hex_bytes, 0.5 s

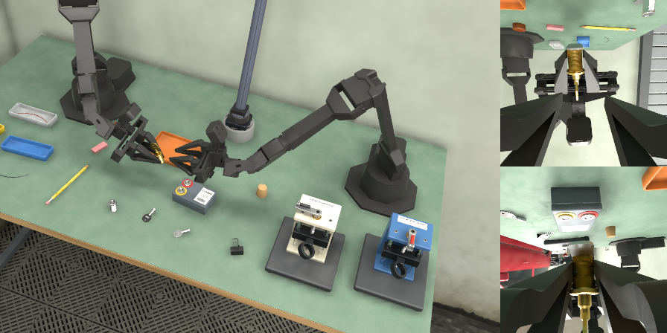R -151 992 998, 87 40 -29, 33 -3 94, 17. L -103 953 974, -95 17 28, -29 -6 -95, 36. Camera 1106, 7 71 70, 100 -9 0

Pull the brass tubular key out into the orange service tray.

800800800800800800E5976B77BA2C7EF7A3722933
